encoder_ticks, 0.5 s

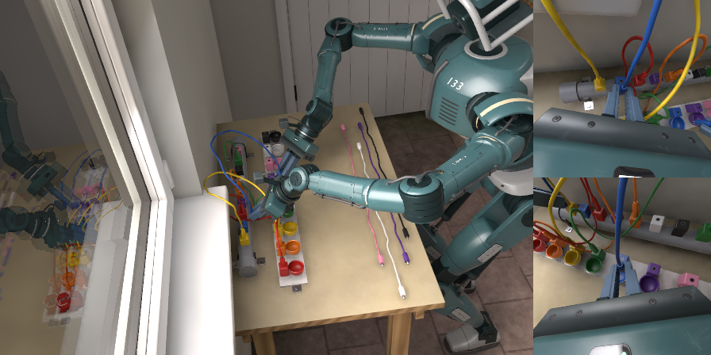R joints 91 27 -106 99 -132 46 63, 573 -14 89, 61 35 -71, 50 -87 0, 12. L joints 95 38 -108 84 -113 38 42, 663 160 116, 66 -25 -71, -34 -94 1, 12. Torso joints 302. Base. Camera 604 1211 1182, 1 -74 -67, -99 9 -11
3081,2360,845,3171,541,2570,2767,12,3132,2478,823,3006,765,2476,2524,12,302,0,0,2048

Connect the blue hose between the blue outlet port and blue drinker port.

3071,2308,833,3082,563,2533,2742,0,3103,2420,830,2906,798,2449,2475,0,302,0,0,2048
